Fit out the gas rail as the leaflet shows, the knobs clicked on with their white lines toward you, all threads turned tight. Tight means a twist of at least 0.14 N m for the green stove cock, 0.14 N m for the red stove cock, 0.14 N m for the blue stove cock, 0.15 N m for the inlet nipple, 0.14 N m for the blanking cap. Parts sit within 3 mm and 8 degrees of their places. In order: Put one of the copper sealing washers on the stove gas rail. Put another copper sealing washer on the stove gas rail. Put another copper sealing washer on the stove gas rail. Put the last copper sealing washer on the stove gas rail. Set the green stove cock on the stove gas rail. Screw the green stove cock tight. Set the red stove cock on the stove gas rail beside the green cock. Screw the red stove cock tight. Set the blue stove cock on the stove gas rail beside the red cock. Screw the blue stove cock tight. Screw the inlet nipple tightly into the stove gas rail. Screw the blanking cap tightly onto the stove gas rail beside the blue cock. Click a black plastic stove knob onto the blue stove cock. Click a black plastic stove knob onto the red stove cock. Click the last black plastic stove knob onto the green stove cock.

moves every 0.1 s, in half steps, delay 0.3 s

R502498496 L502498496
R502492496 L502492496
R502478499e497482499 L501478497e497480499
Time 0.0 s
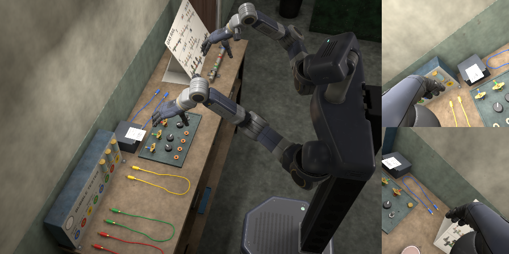C551 R519776575500600500402500518096t515488623i521606624m504606625r487607622l472604602e602772595 L472783486500600500598500481096t515512623i521394624m504394625r487393622l472396602e551785480

R502462499e498466501 L501464497e499464498
R502456496e500458500 L502458496e500458500
R504462495e500462500 L504462495e500464500
R502474496e500474500 L503474498e502474499
hold
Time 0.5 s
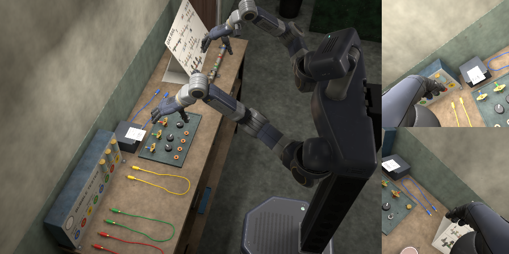C551 R519770575500600500402500518096t515488623i521606624m504606625r487607622l472604602e601768595 L471777486500600500598500481096t515512623i521394624m504394625r487393622l472396602e551781480

hold
hold
hold
hold
B502498500
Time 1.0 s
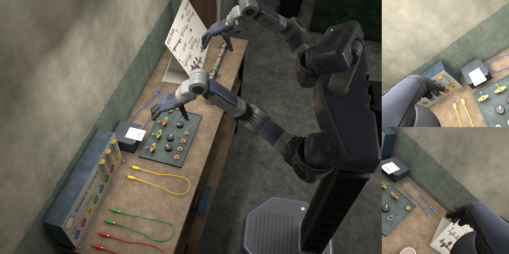C551 R519766575500600500402500518096t515488623i521606624m504606625r487607622l472604602e602762595 L472773486500600500598500481096t515512623i521394624m504394625r487393622l472396602e551775480

B507491500
B516481499
B526471498
B533462498
B537457498
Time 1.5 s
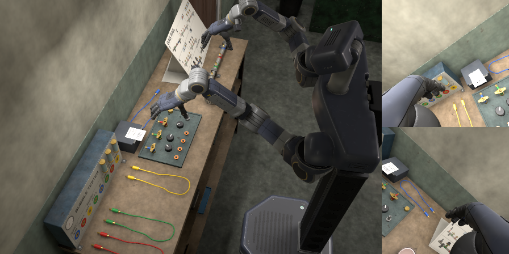C551 R518765577500600500402500518096t515488623i521606624m504606625r487607622l472604602e601762597 L471772487500600500598500481096t515512623i521394624m504394625r487393622l472396602e550775482

B538457498
B536460497
B530465498
B523473499
B514483499
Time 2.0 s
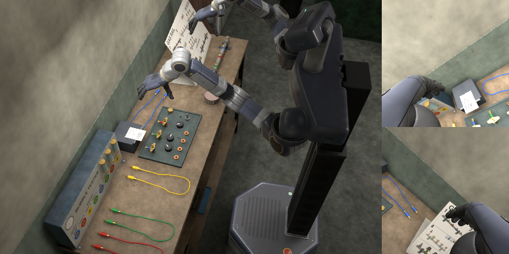C551 R503767605501600499402501519096t515488623i521606624m504606625r487607622l472604602e588762620 L455773516501600499598499480096t515512623i521394624m504394625r487393622l472396602e537775505

B506494499
hold
hold
hold
hold
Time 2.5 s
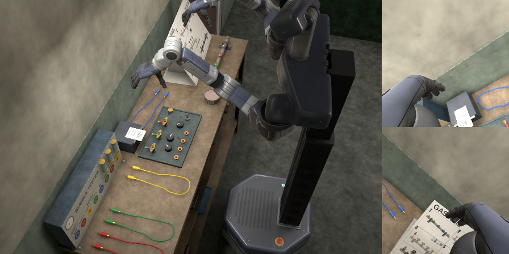C551 R497766617500600499402500520096t515488623i521606624m504606625r487607622l472604602e581762635 L449773528500600499598500480096t515512623i521394624m504394625r487393622l472396602e529775520

hold
hold
hold
hold
hold
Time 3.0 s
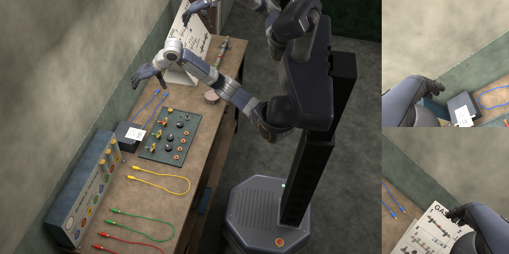C551 R497766616500600500402500520096t515488623i521606624m504606625r487607622l472604602e581762635 L449773527500600500598500480096t515512623i521394624m504394625r487393622l472396602e529775520

hold
Ri499500500m500491500r500498500
Ri497500500m500470494r500475500l501490505
Ri495500500m501448474r501445484l504460505
R502498496i495500500m502450454r502442458l507438483
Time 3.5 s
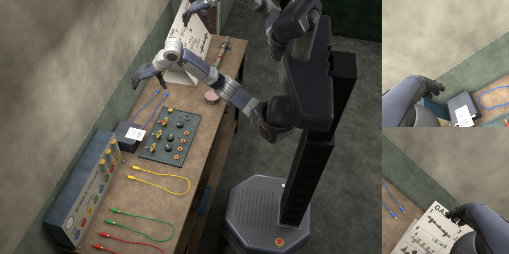C551 R498766616500600500402500520096t515488623i521606624m504604625r487606622l472604602e581762635 L449773527500600500598500480096t515512623i521394624m504394625r487393622l472396602e529775520

Rm502472458r502464448l506450456
Rr501489463l503478457
Rr501499485l500498475
Rr501500496l500500494
Rl501500498
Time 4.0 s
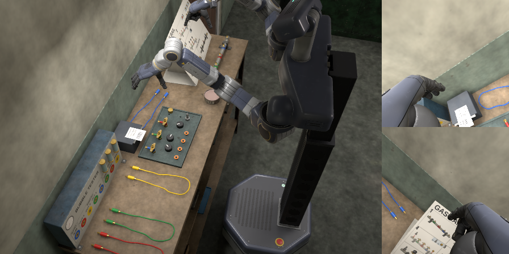C551 R498766616500600500402500520072t515488623i515605624m506544578r489540575l479538575e581762635 L449773527500600500598500480096t515512623i521394624m504394625r487393622l472396602e529775520

Rr500500499l501500498
Rt500507502i500487502l500501498 L496498486500498500500
Rt500512501i500483498 L482498462500492500500
Ri500485496 L471500441500486500500
Rt500510499i500488486 L464500426500482500500
Rt500509494i501488485 L462498415500480500500
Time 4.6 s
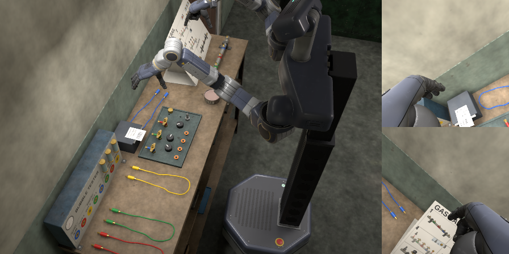C551 R498766616500600500402500520069t515489623i515602625m506544575r490540566l479539560e581762635 L449773526500600500598500481096t515512623i521394624m504394625r487393622l472396602e528775520

Rt500512488i501490489 L464498407501480502500
Rt501511484i502490496 L466500399501478502500e464494473
Rt501511487i501494499 L467500389500476500500e462490469
Rt501511494i501495500 L470498382500476500500
Rt500510498i500496500 L474498377500474500500
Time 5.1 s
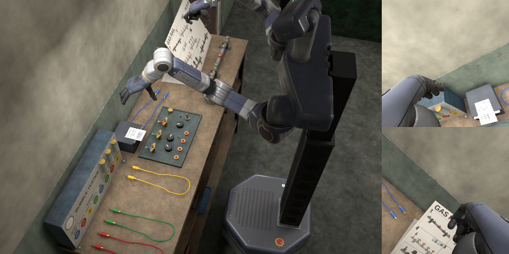C551 R497766616500600500402500520033t516511616i516575608m506544575r490540566l479539560e581762635 L438773503500600500600500499096t515512623i521394624m504394625r487393622l472396602e517774512

Rt500503500 L480498372500472500500
L486500366498472501500
Rt500501500 L494500363498472501500e463492450
Rt500503500 L501498363500472500500e464486449
L508498364500472500500
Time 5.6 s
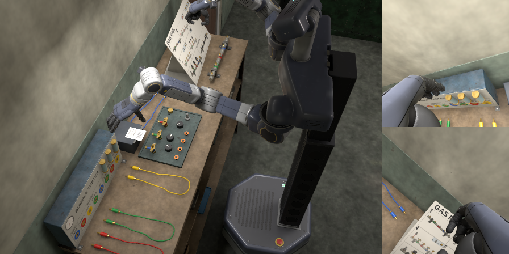C551 R497766616500600500402500520016t517524607i517568608m506544575r490540566l479539560e581762635 L431773474501600500598499522096t515512623i521394624m504394625r487393622l472396602e507772502

Rt501502499i501496499m500500499r500500499l500500499 L515500364498472501500
Ri500499500r499500500 L522500367498472501500
Rr500500501 L528498370500472500500
Rr500500501 L533498374500474500500e479488443
Ri500501500 L540500382500474500500
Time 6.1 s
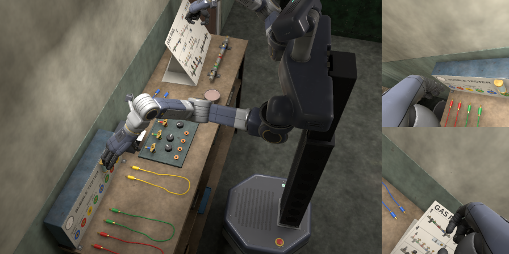C551 R498766616500600500402500520013t517527606i518565608m506544574r490540565l478539560e581762635 L432773433500600500587500549096t515512623i521394624m504394625r487393622l472396602e496770483

L543500390500476500500
L545498397498476501500
L546498406498478501500
L547500415500480500500
L544500426500482500500
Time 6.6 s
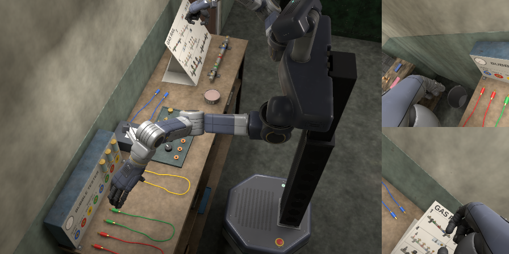C551 R497766616500600500402500520013t518527606i517566608m506544574r490540566l478539559e581762635 L441773403501600501574499567096t515512623i521394624m504394625r487393622l472396602e492768470

L540498436500484500500e498492466
L532498452500488500500e499492479
L517500478
hold
hold
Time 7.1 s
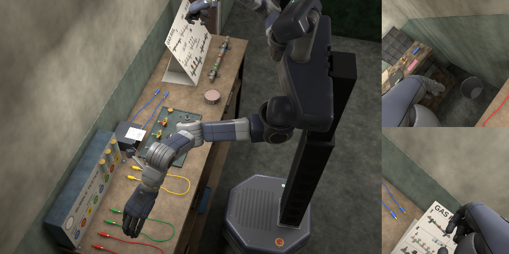C551 R497766616500600500402500520013t518527606i517567608m506544574r490540566l478539559e581762635 L452773381500600501560499580096t515512623i521394624m504394625r487393622l472396602e491767457

hold
hold
L504498500
R506498499
hold
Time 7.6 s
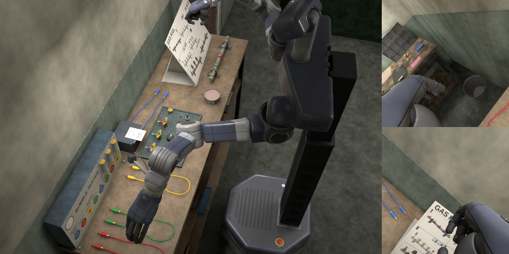C551 R497766616500600500402500520013t518527606i517567608m506544574r490540566l478539559e581762635 L454773378500600501558499581096t515512623i521394624m504394625r487393622l472396602e491766456

R503498498
R502498499
hold
R500502488
R496510467501498502500
R492524441501494502500 L503500498
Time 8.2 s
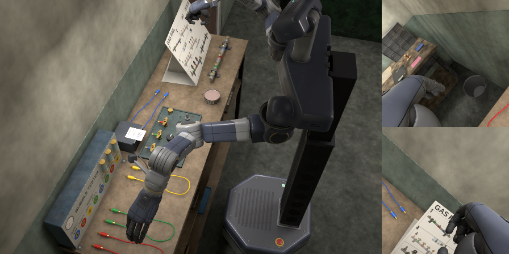C551 R498766616500600500402500520013t518527606i517567608m506544574r490540566l478539559e581762635 L454773378500600500558499581096t515512623i521394624m504394625r487393622l472396602e491766456

R488540418500488500500
R486552408500484500500e464518491
R484558404500480500500e464522491
R485560406500476500500e459528487
R486560408500476500500e459532487
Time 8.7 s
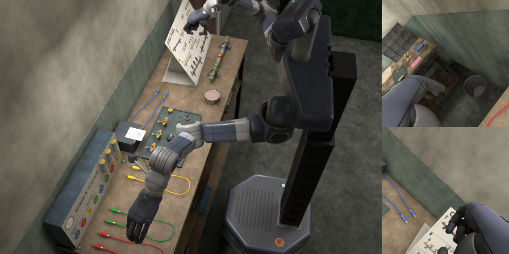C551 R495773601500600500401500513013t518527606i517567608m506544574r490540566l478539559e576765634 L454773378500600500558499581096t515512623i521394624m504394625r487393622l472396602e491766456

R486562408498474501500e459532483
R486564408498472501500
R485564411500472500500
R486566412500472500500
R487570414499472503500e462536472
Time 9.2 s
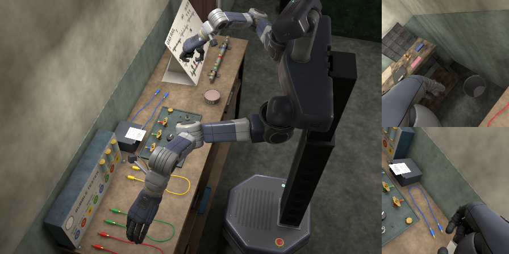C551 R491790575500600500400500490013t518527606i517567608m506544574r490540566l478539559e566772631 L454773378500600501558499581096t515512623i521394624m504394625r487393622l472396602e491766456

R487572417499470503500e465536470
R488572418500472500500e464536468
R486574420500474500500e462532465
R488580423498474501500e468534463
R488584427498476501500
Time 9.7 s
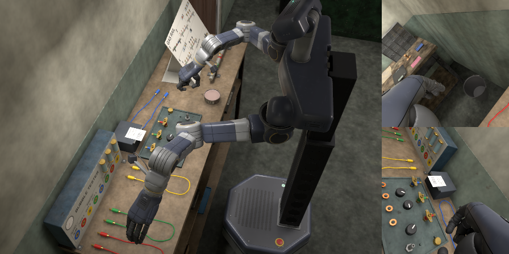C551 R486810551500600500407500463013t518527606i517567608m506544574r490540566l478539559e555782623 L454773378500600501558499581096t515512623i521394624m504394625r487393622l472396602e491766456

R489586436498480501500
R493592446498482501500
R496588463499486503500e497534472
R498572482501492502500
R500546496500496500500
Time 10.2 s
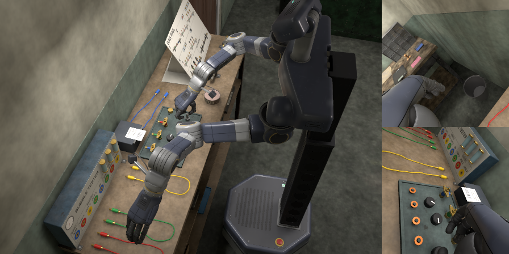C551 R483833531500600500418500443013t518527606i517567608m506544574r490540566l478539559e546792613 L454773378500600501558499581096t515512623i521394624m504394625r487393622l472396602e491766456

R503520501
hold
hold
hold
hold
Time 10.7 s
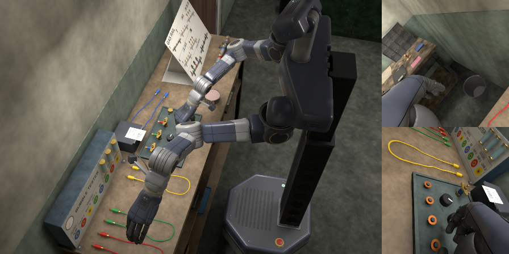C551 R482847527500600500421500439013t518527606i517567608m506544574r490540566l478539559e547798608 L454773378500600501558499581096t515512623i521394624m504394625r487393622l472396602e491766456

hold
R499498503
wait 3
R503516501
R503534498
R503540498
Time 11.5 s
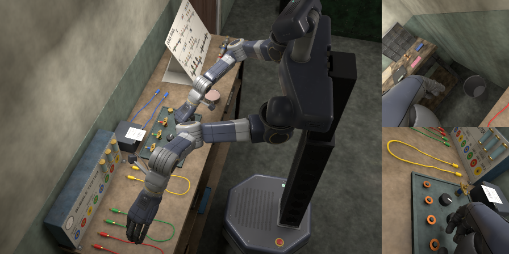C551 R482847527500600500421500439013t518527606i517567608m506544574r490540566l478539559e547798608 L454773378500600501558499581096t515512623i521394624m504394625r487393622l472396602e491766456

R503534501t500504501i500496500
R503518501i501495500
Rt500504500i501495500
Rt500503500i501495500
Rt500499500i500497500
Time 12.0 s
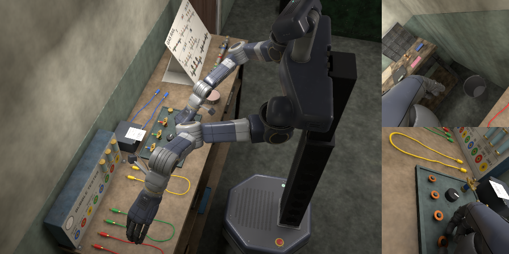C551 R482855527500600500421500439012t518528606i517566608m506544574r490540566l478539559e549802607 L454773378500600501558499581096t515512623i521394624m504394625r487393622l472396602e491766456

Rt500499499i500498499r500500499
R501498502t500502498i500497497m500500497r500500497l501500498
R501484502i500498498
R504468507t500504499i500496499m500500497r500500497l501500497e495484510
R512456528498502501500t500504498m500500497r500500497e509478527
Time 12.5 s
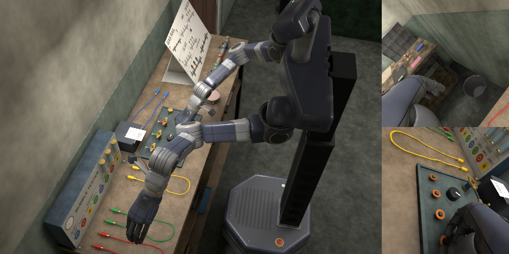C551 R482855527500600500421500439007t518530607i518561608m506544574r490540566l478539559e549802607 L454773378500600501558499581096t515512623i521394624m504394625r487393622l472396602e491766456

R520450556498506501500m500500497r500500497l501500498e532478541
R532456583500510500500t500505498i501495498m500500497r500500497l500501498e558480553
R539466605502512499500t500504498m500500497r500500497l500500498e581480556 L504496502
R541474613500514500500m500500497l500500498e592478551
R542480615500516500500m500500497r500501498l500501498e598476545
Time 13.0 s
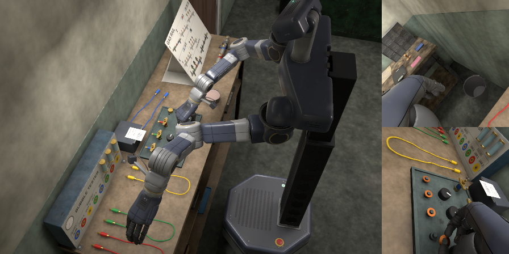C551 R484846533499600499420499440005t518532606i518560608m506544569r490540561l479539556e552798612 L454773377500600501558499581096t515512623i521394624m504394625r487393622l472396602e491766456

R542484615502518499500e598476534
R541484613501520497500m500501498r500501498l500501499e599476524
R541486613499522498500e595474514
R539488614500522500500e591474507
R539490614502522499500r499501499l500501499e584476500
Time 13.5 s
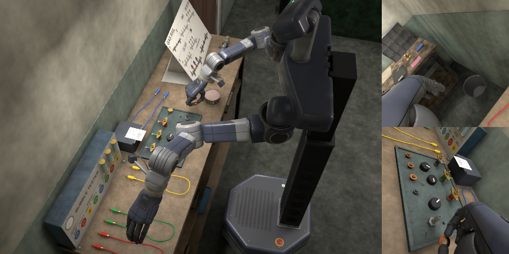C551 R494840563499600500412499453005t518532607i518560608m507544564r490541558l479541552e578793626 L454773378500600501558499581096t515512623i521394624m504394625r487393622l472396602e491766456

R541492613502522499500e579478494
R541492613500522500500e571478489
R540492616500524500500r500502499e564482486
R539492614500524500500e550484486
R541494613500522500500e541488487
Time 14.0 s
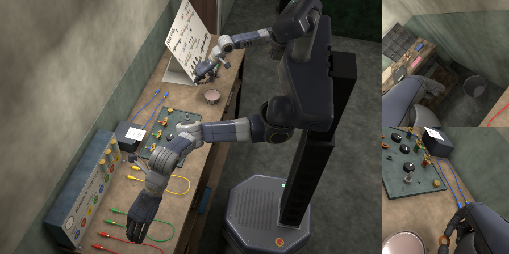C551 R505837595499600500404499472006t518532607i518560608m506545563r490542556l478542551e604786627 L454773378500600501558499581096t515512623i521394624m504394625r487393622l472396602e491766456

R541494613502522499500e535490488
R541496613502522499500e524492490
R541496613500522500500e515494493
R541498613500520500500e508494498
R541498613502518499500e501496502
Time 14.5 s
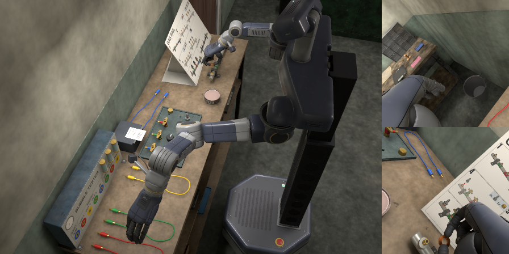C551 R516835627499600500400499494006t518532607i518560608m506545563r490543555l478542551e619782623 L454773378500600501558499581096t515512623i521394624m504394625r487393622l472396602e491766456

R541500613502516499500e493494507
R540502611500516500500e485498509
R537504606500514500500e478500511
R528514577500508500500e477504509
R519522547503504501500
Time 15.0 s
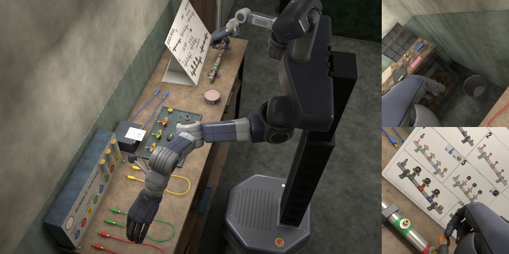C551 R527835662500600500401500514006t518532607i518560608m506545563r490543555l478542551e620781623 L454773378500600501558499581096t515512623i521394624m504394625r487393622l472396602e491766456

R510516520
R505504504502502499500
R501498497
hold
R501502497
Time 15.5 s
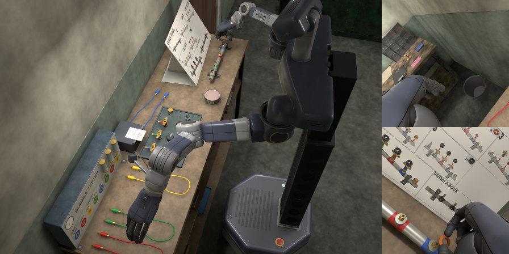C551 R533839678499600500402499519006t518532607i518560608m506545563r490543555l478542551e617782624 L454773378500600500558499581096t515512623i521394624m504394625r487393622l472396602e491766456

R499518498494500494500
R499532498489500490500
R498522497493500493500
R501506497
R503498498500500500500
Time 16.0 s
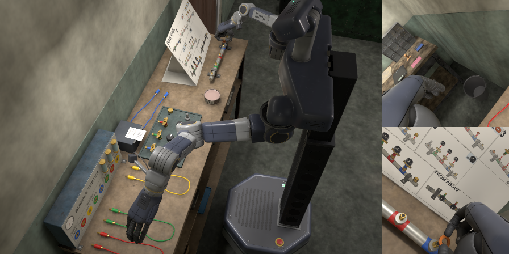C551 R532841677503600497402503520006t518532607i518560608m506545563r490543555l478542551e613783625 L455773378500600500558499581096t515512623i521394624m504394625r487393622l472396602e491766456

hold
hold
hold
R502500499
R502502499
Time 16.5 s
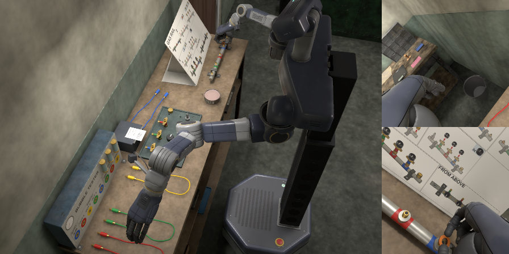C551 R532844677505600495402506520006t518532607i518560608m506545563r490543555l478542551e613783625 L455773378500600500558499581096t515512623i521394624m504394625r487393622l472396602e491766456

R502506499
R502508499
R502510499
R502510499
R502508499
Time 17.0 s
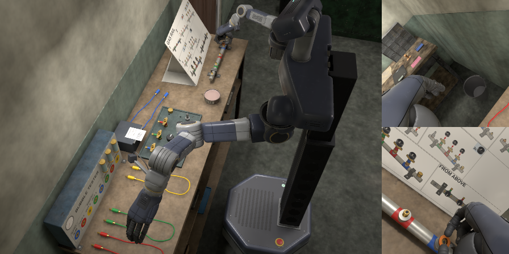C551 R532845677505600495402506520006t518532607i518560608m506545563r490543555l478542551e612783625 L454773378500600500558499581096t515512623i521394624m504394625r487393622l472396602e491766456

R502504499
hold
hold
hold
hold
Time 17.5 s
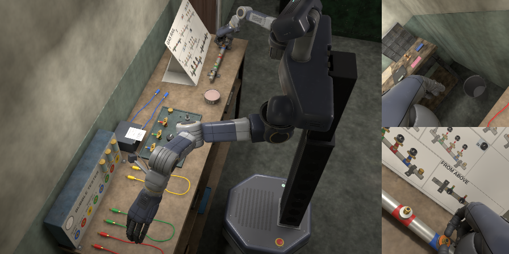C551 R532847677505600495402506520006t518532607i518560608m506545563r490543555l478542551e612785625 L454773378500600500558499581096t515512623i521394624m504394625r487393622l472396602e491766456

R502498496
R501498495
hold
Rt501505497
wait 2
Rt500502498i500498499
R502498496500498500500t499500500i500499500
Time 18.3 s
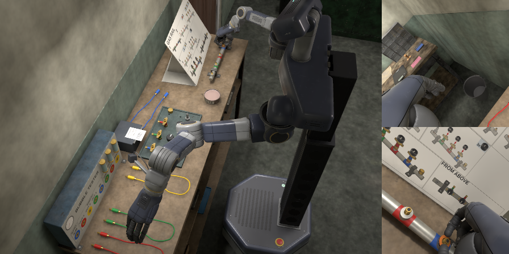C551 R532847677505600495402506520006t517532607i518560608m506545563r490543555l478542551e612785625 L454773378500600500558500581096t515512623i521394624m504394625r487393622l472396602e491766456

Rt500498500i500501500
R502496499501500502500t500496501i500503500
R503482498506500506500t501495500i500504499e515492498
R502468492511500510500t500497500m500499503r500499502l500499501e526494493
R493466465507498507500t500499499i499503500m500499507r500496504l501497503e530496488
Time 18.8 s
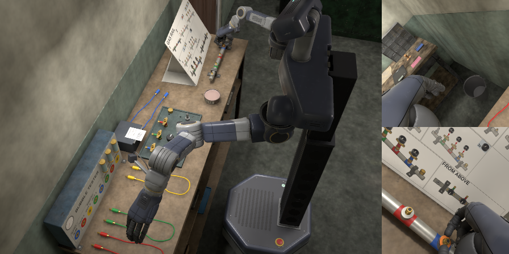C551 R532847677505600495402506519007t517531607i518561608m506545563r490543555l478542551e612785625 L454773378500600500558499581096t515512623i521394624m504394625r487393622l472396602e491766456

R481470434502496503500m500498507r500499505l500499504e526496489
R470476408500492500500m500500506r500499503l500499503e523494491
R465484393500488500500i500501500m500500504r500501505l500501504e516496492
R463488386500486500500m500500503e510496496
R463490386500486500500e502498499
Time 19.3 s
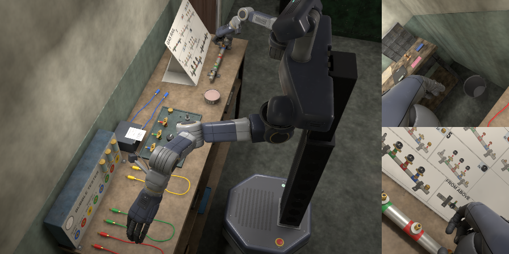C551 R528839664500600500401500516012t517527606i517566608m506543571r490541560l478540555e620783622 L455773378500600500558500581096t515512623i521394624m504394625r487393622l472396602e491766456

R463494386498484501500m500500501r500500502l500500501e493500504
R463496386498482501500
R462496387500480500500r500499501
R462496387500480500500r500499501l501499501e466506514
R462498385498480501500e458506516
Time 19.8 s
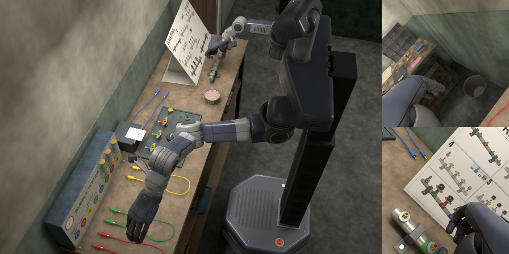C551 R518837633500600500400500501013t517527606i517567608m506543574r490541565l478540558e621783622 L454773378500600500558499581096t515512623i521394624m504394625r487393622l472396602e491766456

R463498386498480501500
R463498386500478500500l500499501
R463498386500478500500
R463500386500478500500e420518514
R462500387500478500500e413518511
